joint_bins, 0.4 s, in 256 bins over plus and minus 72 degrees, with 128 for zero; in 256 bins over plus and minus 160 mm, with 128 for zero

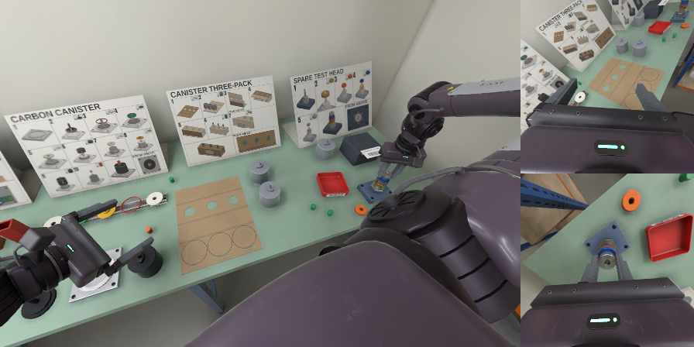R joints 28 115 -70 88 -51 23 124, 211 -674 110, 0 0 -100, 75 67 0, 31. L joints 27 61 -35 127 -42 -1 -137, 456 49 238, 37 -81 -45, -91 -22 -34, 110. Torso joints 825. Base. Camera 115 -49 652, 51 -40 -76, -61 -79 0

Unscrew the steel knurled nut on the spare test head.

119 130 131 130 135 131 90 0 128 128 128 128 128 128 128 255 128 128 128 128
